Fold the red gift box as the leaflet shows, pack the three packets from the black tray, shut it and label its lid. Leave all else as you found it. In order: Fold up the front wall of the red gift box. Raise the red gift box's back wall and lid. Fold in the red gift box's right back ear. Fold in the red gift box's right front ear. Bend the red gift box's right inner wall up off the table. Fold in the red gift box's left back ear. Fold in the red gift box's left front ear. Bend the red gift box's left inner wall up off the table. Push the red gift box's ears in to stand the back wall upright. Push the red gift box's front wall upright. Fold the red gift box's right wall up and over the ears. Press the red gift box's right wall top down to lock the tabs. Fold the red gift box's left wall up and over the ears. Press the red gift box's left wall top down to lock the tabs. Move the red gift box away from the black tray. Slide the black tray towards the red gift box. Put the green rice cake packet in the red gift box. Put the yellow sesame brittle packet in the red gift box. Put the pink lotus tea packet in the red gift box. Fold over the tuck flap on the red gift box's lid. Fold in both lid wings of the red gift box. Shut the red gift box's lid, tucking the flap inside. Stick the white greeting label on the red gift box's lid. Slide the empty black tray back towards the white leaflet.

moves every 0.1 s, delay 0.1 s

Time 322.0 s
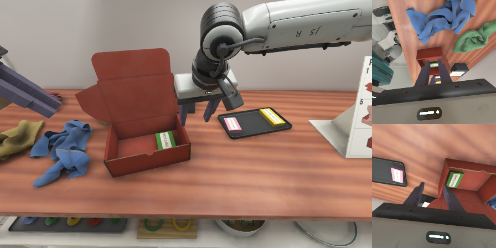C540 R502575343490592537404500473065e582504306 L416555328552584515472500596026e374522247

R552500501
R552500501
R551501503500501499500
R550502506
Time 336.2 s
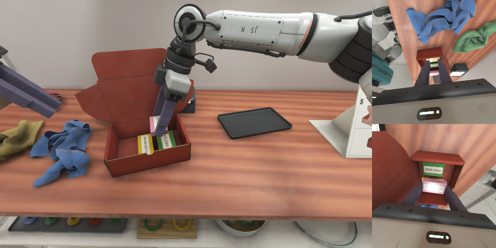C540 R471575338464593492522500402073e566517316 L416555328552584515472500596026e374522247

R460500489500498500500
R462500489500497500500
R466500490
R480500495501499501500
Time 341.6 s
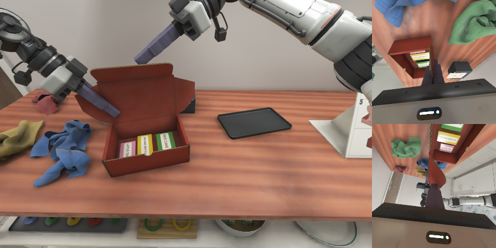C540 R466534346420557479526502404000e573522316 L442571348552584515474499596003e388527267

R504531489 L499499501499499499500
R503529494
R501527501
R498526508
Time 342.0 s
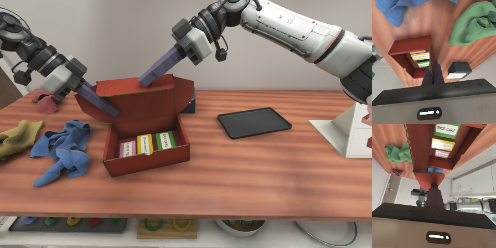C540 R467545342420557479527501404000e580528315 L442571348552584514473500596003e389527267

R497524512
R498517509
hold
R503498494
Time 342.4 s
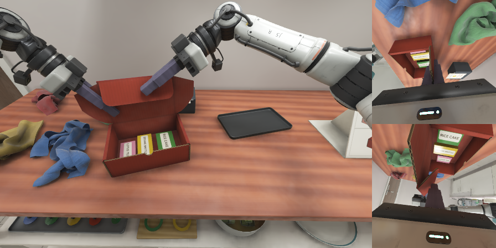C540 R466552346421557478527501404000e578532316 L442571348552584514473501596003e389527267

R505488486e509491496
R504476490e503484497
R501469500e494482499 L500499500500500499523
R498464506
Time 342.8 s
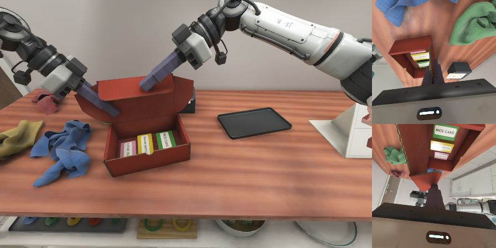C540 R467544342421557478527501404000e580528315 L442571348552584514472501596003e389527267

R499463507
R514475510
R534491513 L499500499
R546499516500500500500 L490493497
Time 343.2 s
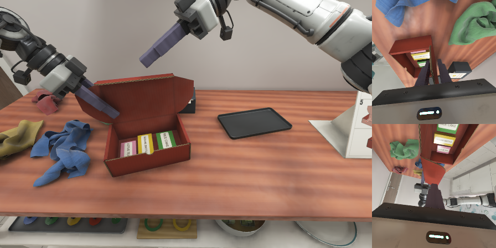C540 R472532346421558478527501404000e576522315 L442571348553584514473501596026e389527267

R549501516500499498526 L479482495500501500500
R549501516501499494500 L471476493500502500500e497487494
R548502516503498491500 L470477492500502500500
R541511520504498489500 L470477492
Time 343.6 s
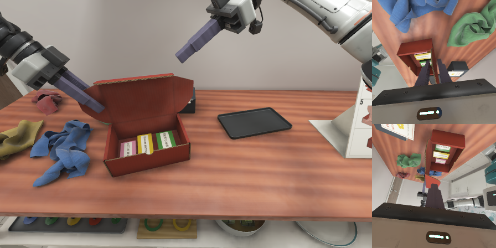C540 R493532353425562478528500404000e584522313 L432563346553584513474501597026e387524265

R530522523503498488500 L471477493500502500500
R519529524503497487500 L481485496
R510531523504497487500
R505529519504498488500 L500500500
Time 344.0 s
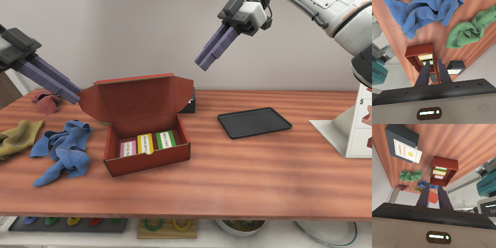C540 R505542363437575479532500405026e578520314 L422555344554583513476501597026e387521263

R504524515504498489500
R497519508503499492500
R489514499e497500502
R490509497e501499501
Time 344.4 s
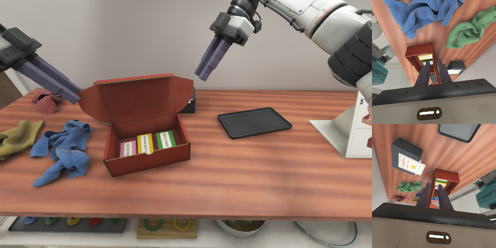C540 R505552368449584481534500406026e570520316 L422555344553584512476501597026e387520263

R496503499
hold
hold
R489508495499504500500 L504504501500498500500
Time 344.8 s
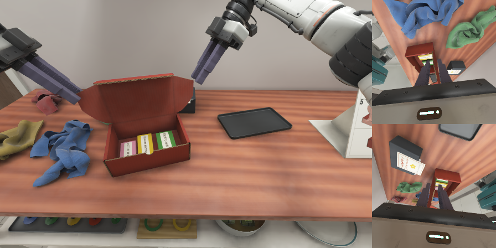C540 R503553367449584482534500406026e570519316 L422555344553584512476501597026e387520263

R479515490499507500474 L508508502499496500474
R481514491500505500500 L509508502
R489508496500502500500 L508506502
R496504499 L505503501
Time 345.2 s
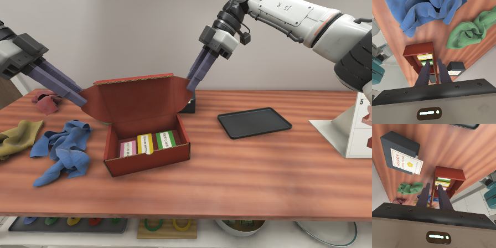C540 R496558364448584485527499404026e574522316 L425558344553584513473502596026e386522263

hold
R500500500 L500500500
R500500500500502500500 L500500500500498500500
R501500496501513500500 L501500496500487501500
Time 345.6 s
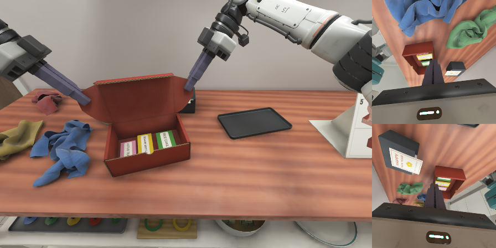C540 R496559364448584484527499404002e573522316 L426559344553584514473501596002e386522263

R501500491501525500500 L503500492501475501500
R501500488501530500500 L506500488501470500500
R500500488501530500500 L507500489501470500500
R499500487501530501500 L508501490501470500500e488488474
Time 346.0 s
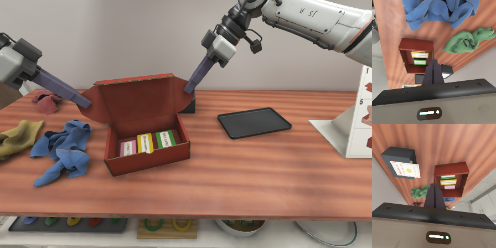C540 R496559360446584506490501400002e587521311 L428559341543584534440499580002e376521251

R498500487501531501500 L509501490501470500500e494484479
R496500487501531501500 L510501490501470500500
R495501488502530502500 L510502491502470499500
R494502488502530502500e491479497 L511502493503469499500
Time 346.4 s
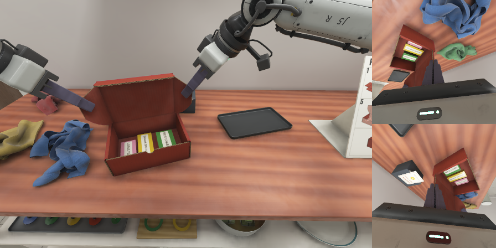C540 R495559355453582533446503416002e595516305 L432559337523582553410497544002e373515241

R493502489502530503500e483476500 L512503494503469499500
R492503489503530504500 L512503495504470498500
R491503490503530504500 L512503496505470498500
R491503491504530505500 L512503497505470497500
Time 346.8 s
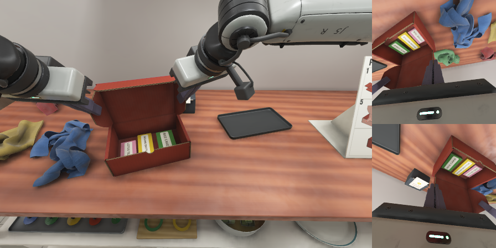C540 R491560350470577556414503449002e589507304 L437560334497577564400497498002e379506244

R492504492504528506500 L512505497506472497500
R496507490506519506500 L509508493508481498500
R501511487506510505500 L506512488508490498500e511495507
R504516485505504504500e494500501 L504517485507496498500
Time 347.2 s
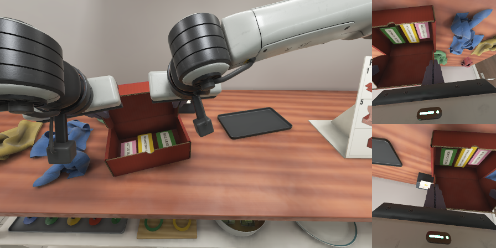C540 R489562346485568572402497482002e573501307 L441562332475568569407502464002e391499254

R505520486503501504500e498503502 L503521485504499498500
R505525487500500503500 L503525486501501497500
R504528488498500502500 L502528487500501497500
R503530490496499502500 L502530489498501496500
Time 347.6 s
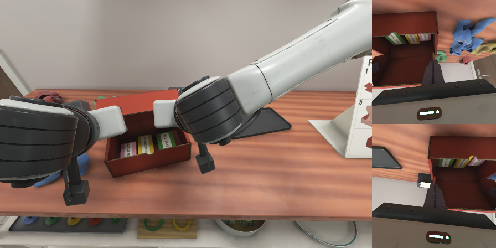C540 R490567341482558579402494482003e570501309 L443567327474559577407506464003e393499257

R503529492494498502500 L501530491496501495511
R502522496 L500523495494501495500
hold
hold
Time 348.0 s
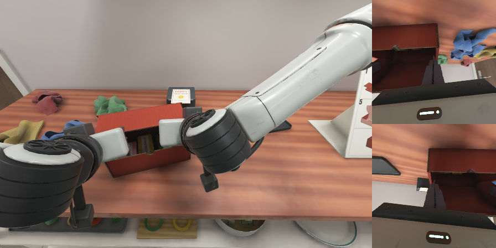C540 R491574338479558579402491481002e568505311 L444574324476557578406508466003e393503260

hold
hold
hold
hold
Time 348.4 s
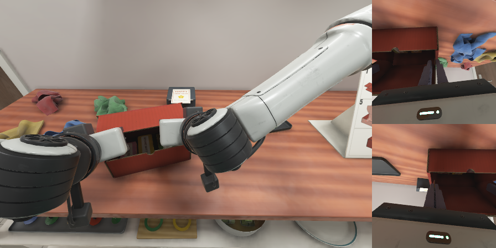C540 R491574338479558579402491481002e569505311 L444576324478561576407509465014e391504259

hold
hold
L500501502
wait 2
L500501501
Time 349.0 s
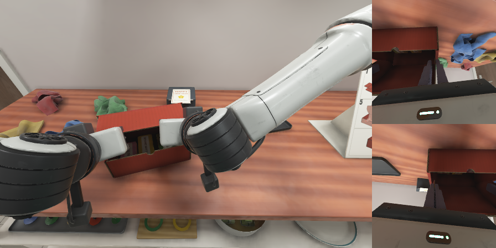C540 R491574338479558579402491481002e569505311 L444576324478562576407509465014e391504259

hold
L500501499499501500500
L502502490495504503500
L503502481490507506500e500488491
L503501477484509504500
L500498477479511500500
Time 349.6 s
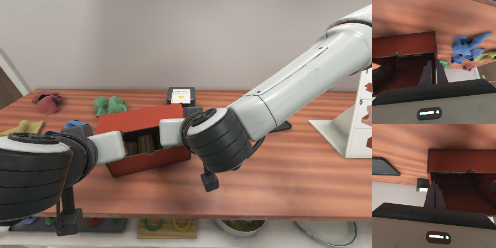C540 R491574338479558579402491481002e569505311 L444577320479566572404502471014e391502257

L488491484478515498500
L477483494480519496486
L479473509487522492500
L486464523495524489500
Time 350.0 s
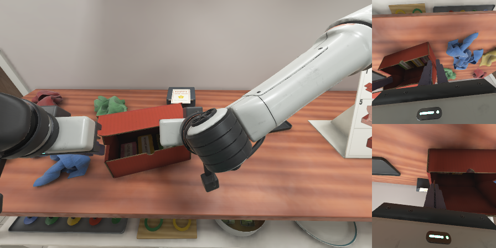C540 R491574338479558579402491481002e569505311 L441574313492584554401497489014e378504242

L493463531498524488500
L501468533499524487500
L518482531499524487500
R501509501496500499512 L535497528499524487500
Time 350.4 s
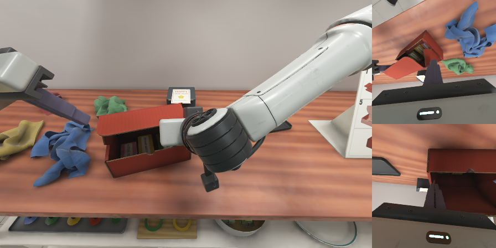C540 R491574338479558579402491481002e569505311 L436557324528586542405518528000e372512237

L544510521500524487500
R501508501495500499500 L542516513500522487500
L525511506500513492500
R501503500497499499500 L509504501
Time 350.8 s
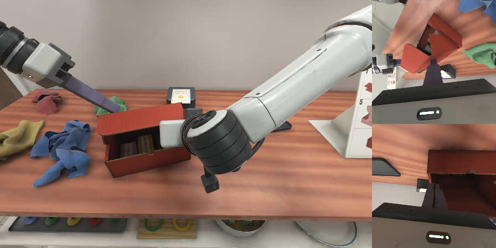C540 R491575337479559578402491481014e569506311 L453559333557578525426536557000e378520252

R504501489496495494500
R507502481493490489500e511489491 L501502499
R510501478487489488500
R511497476483490490486
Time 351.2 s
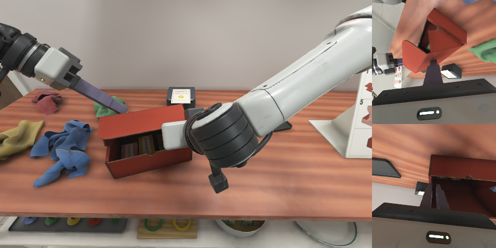C540 R493576333479566572404498474014e572504309 L455559334560576523429537560000e378522254

R509486470486493494500
R507476465492495497500
R501468468495497498500e507480484
R494463477495498499500e499480485 Le500497499
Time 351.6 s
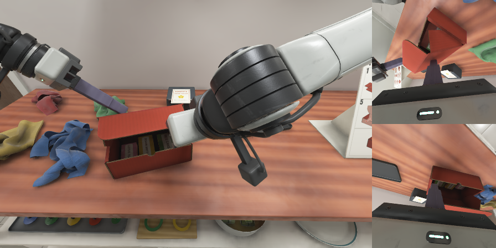C540 R497571320479580556408502462000e581499303 L455559334560576524429537560000e378522254

R481466489495497499500e488484492
R470476501495497499500
R463494512496497498500
R463511517496497499500
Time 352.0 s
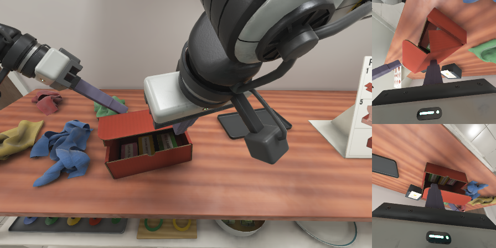C540 R489556315478584549409500458000e577492300 L455559334560577524429537560000e378521253

R476521513 L500503498
R491525508 L501505495
R498525504 L502508493
R499524503500500500500 L502509493
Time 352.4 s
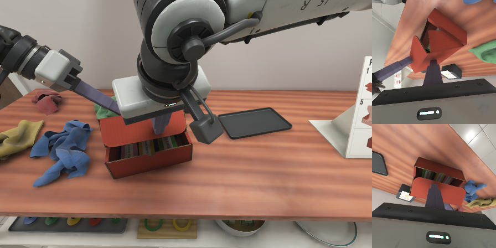C540 R479564320478587545410500456000e566495305 L455560333560577524429537560000e378521253

R499521503 L502508494
R499518503 L502507494
R501515501 L502508494
R501513498e498501501 L501510494
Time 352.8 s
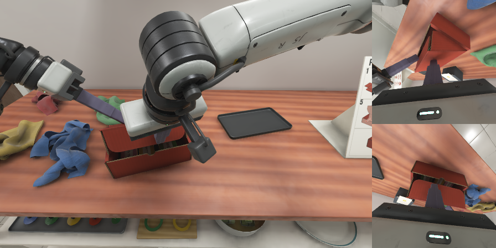C540 R478573321478586545410500456000e565499308 L457564330560577524429537560000e376523251

R501513497 L501512494
R502511495 L502512494
R509501487 L502510495
R517487481 L501509496
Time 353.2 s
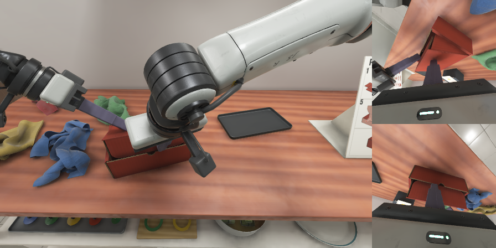C540 R479578319478587545410500456000e564500308 L457568327560576524429537560000e374524249

R526475486 L501511496
R530472498501499498500 L502514495
R518483521505493488500 L501515495
R502496541509486477500e477494502 L501514496
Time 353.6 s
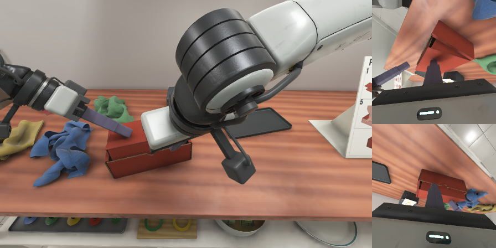C540 R489569314478586546411501455000e575497304 L458573326560576524429537560000e373526248

R494503550510484473500e462494505 L499513499
R494503551511483473524e461497505 L499511499
R494502551512483472500e462500504 L500508500
R494502551512483472500e462502503 L500507500
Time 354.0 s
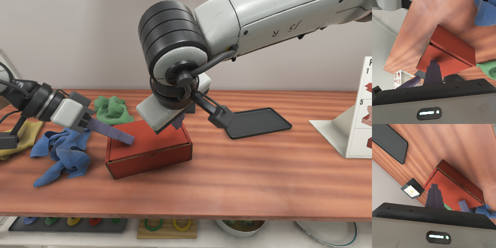C540 R489569334498583555431539439000e563495306 L458578324560576524429537560000e373528248

R493503551512482473500e465503502
R493503551512482473500 L498499500
R494502551512482473500 L487484501
R495504549511483475500 L477471502
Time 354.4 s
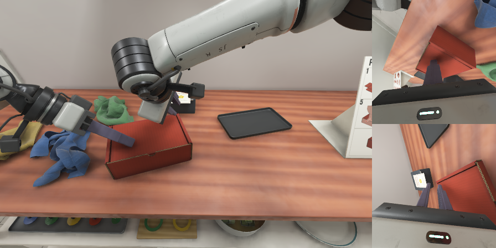C540 R486570356514570570471571436024e547497307 L458579324560577524429537560000e373529248

R501515535508490485500 L483477502
R507526520503496495500 L495491501
R506520509
L501500500
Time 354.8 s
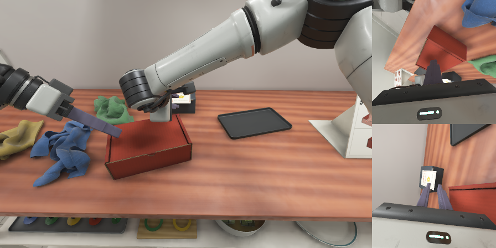C540 R487576372518558579500581441024e540502309 L451571325560577524429537560000e372527245

hold
R500500500
R501502503
R503508515
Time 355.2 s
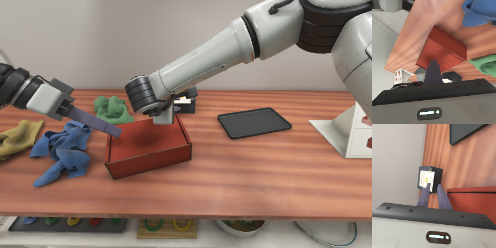C540 R487578372518558580500581441024e541503310 L451571325560577524429537560000e372527245

R506513527
R506511527e507519510
R504504519e507515508 Le500497499
R502498510501500500500
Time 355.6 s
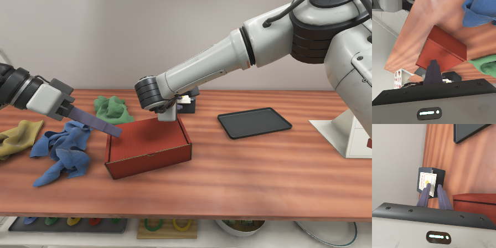C540 R489582381518558579500581441024e542509313 L451571325560577524429537560000e372527245

R500495503501500500476
R500491500
R500488499
R500492499
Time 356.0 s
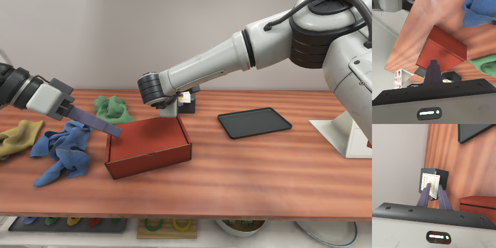C540 R490581384518557580500581442024e543509313 L451571325560577524429537560000e372526245

hold
hold
R500499499
R500495499
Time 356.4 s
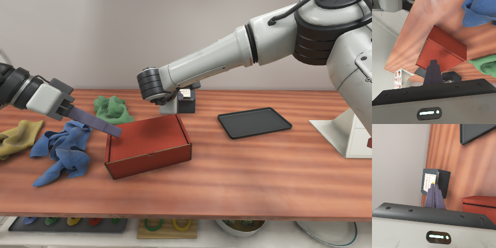C540 R490578384518557580500581442000e544508313 L451571325560577524429537560000e372526245

R500490500
R500480501
R500470502 L500500501501501500500
R501460498 L500500506505504500500
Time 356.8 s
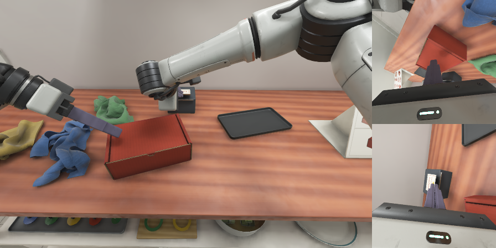C540 R490573384518557580500581442000e545506312 L451571325560577524429537560000e372526245

R498457490 L500500511509507501500
R486471473499496501500 L501500512511508502500
R474489456498493501500 L501500513512509501500
R472497448499491501500e494485489 L500500513512509501500
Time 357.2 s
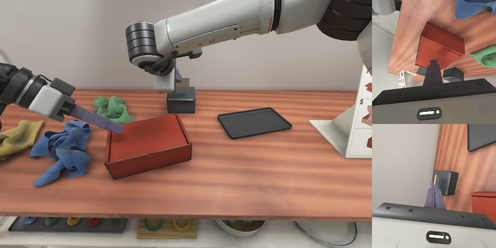C540 R487557379515558580500581441000e547498308 L452571329561575527434528570000e372528246

R474497446500490500500e494484488 L500500513511508501500
R478497445499490500500e494486488 L501500513511508501500
R482497444500490500500 L501500513512509501500
R486497442501490499500 L501500513512509502500
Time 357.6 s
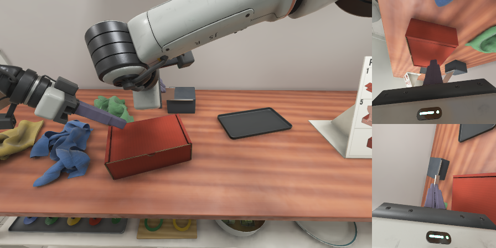C540 R476556355503559581509580441000e545492303 L452571335564571531444514582000e372531248

R491497445501490499500 L501500512511508502500
R496499467501493499500 L501500507
R499500490 L500500503502501500500
hold
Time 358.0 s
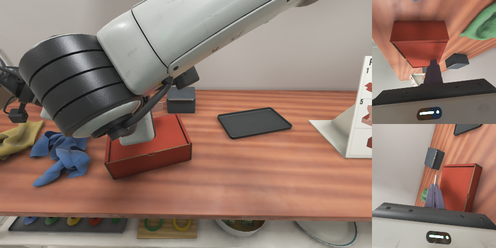C540 R472554334493557582518582445000e543487298 L452571339566567534454500589000e373534250

R500500500499501500500
R500500500
hold
hold
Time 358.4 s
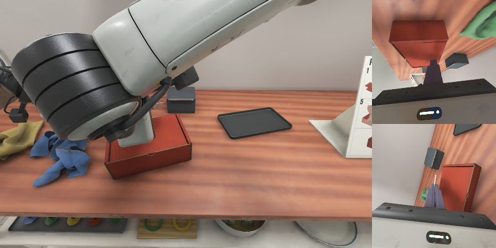C540 R472554333493558581517581444000e543487298 L452571339566567534454500589000e373534250

hold
L500500499
hold
L500499499
